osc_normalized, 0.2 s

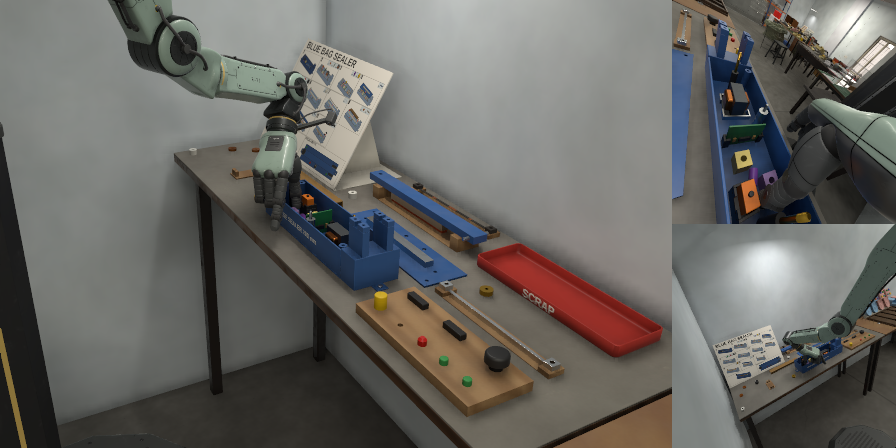R 463 19 42, -1 -12 -99, -75 -65 9, 78, tips 23 -9 147, 19 123 149, 8 52 89, -14 48 80. Base. Camera -225 -1154 671, 51 74 -43, 83 -56 2

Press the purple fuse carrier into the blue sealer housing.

[-0.007, -0.016, 0.095, 0.085, -0.010, 0.063, -0.34, 0.000, 0.000, 0.000, 0.000, 0.000, 0.000, 0.000, 0.000, 0.000, 0.000, 0.000, 0.000, 0.000, 0.000, 0.000]
